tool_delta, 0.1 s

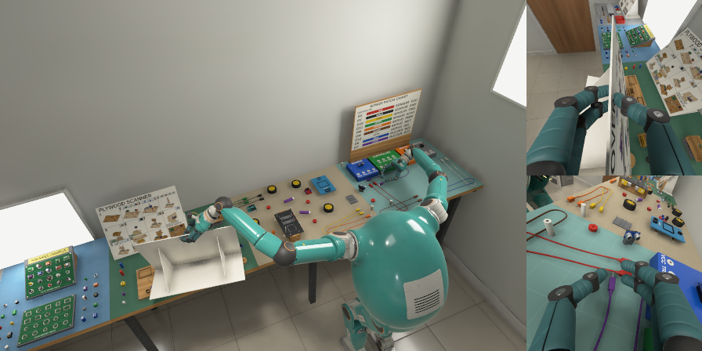R 624 1427 1541, -76 51 -41, -61 -33 72, 18, tips 0 -18 145, 12 17 147, -12 17 147. L -419 1089 893, -78 62 -11, -15 -2 99, 0, tips 0 6 144, 12 -11 145, -12 -5 146. Base. Camera 2305, -6 66 75, 100 8 0

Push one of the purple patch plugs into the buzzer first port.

R500499500500499500499i500500500m500500500 L500500499t500474484i500517492m500531478 B500500500
